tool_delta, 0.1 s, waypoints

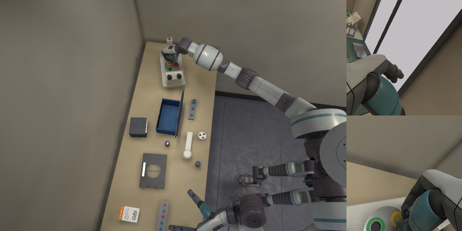R -56 1412 1024, -1 100 0, -81 -1 59, 10, tips 20 36 154, 23 77 155, 9 55 88. L 19 940 -3, -77 47 44, 49 -1 87, 119, tips 21 14 152, 30 -130 154, 6 -130 154. Base. Camera 1518, -2 92 38, 100 2 0

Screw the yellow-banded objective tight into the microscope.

R500500500499499501505t500497499i502505500m500500500 L500500500500500499500 B500500499
